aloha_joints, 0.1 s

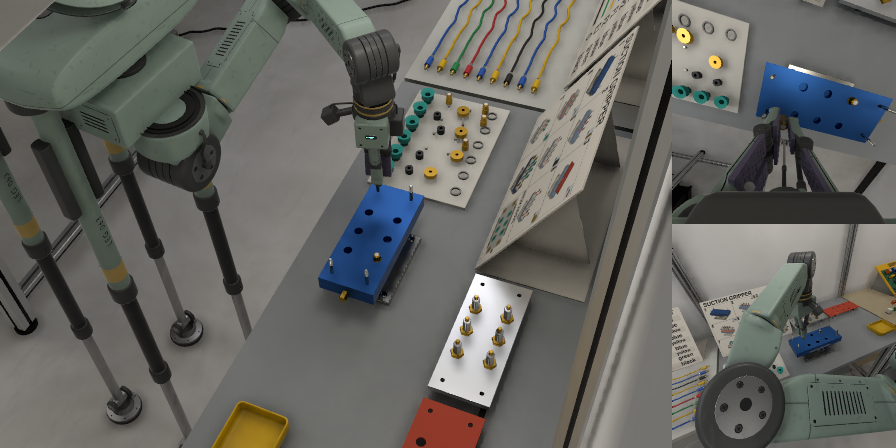R joints -91 111 63 121 58 100 120, 545 138 1002, 0 1 -100, 37 -93 -1, 9. Torso joints 605. Base. Camera 1073 -720 2029, -39 53 -75, 85 52 -8
[-1.590, 1.941, 1.104, 2.121, 1.012, 1.746, 2.094, 0.07, 0.605, 0.000, 0.000, 0.000]

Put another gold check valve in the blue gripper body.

[-1.492, 1.966, 1.108, 2.179, 0.979, 1.690, 1.944, 0.00, 0.605, 0.000, 0.000, 0.000]
